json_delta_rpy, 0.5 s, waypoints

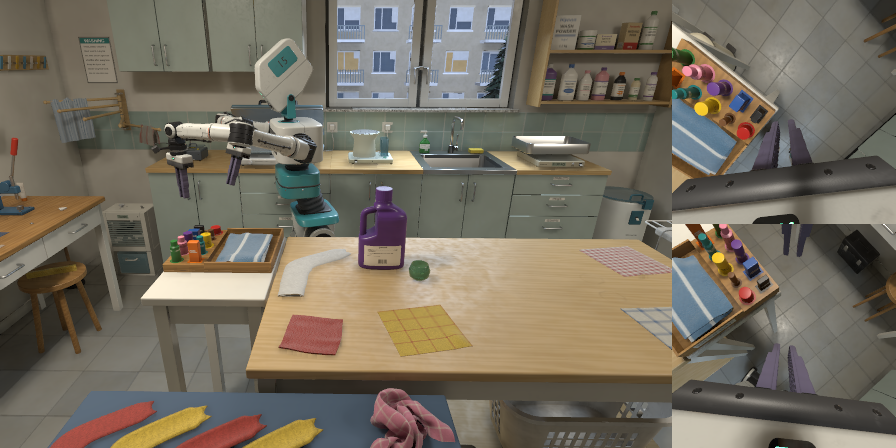R 354 94 186, 32 19 -93, 47 -88 -2, 16. L 542 204 178, 0 1 -100, 52 -85 -1, 16. Base. Camera 372 1903 681, -25 -90 -37, -96 27 0

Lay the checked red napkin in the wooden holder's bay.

{"right": {"position": {"x": 0.1, "y": 0.0, "z": -0.1}, "rotation": {"roll": -0.1, "pitch": 0.0, "yaw": 0.0}}, "left": {"position": {"x": 0.1, "y": 0.0, "z": 0.0}, "rotation": {"roll": -0.1, "pitch": -0.1, "yaw": 0.0}}, "base": {"forward": -40.1, "left": 4.9, "turn_left": -13.7}}
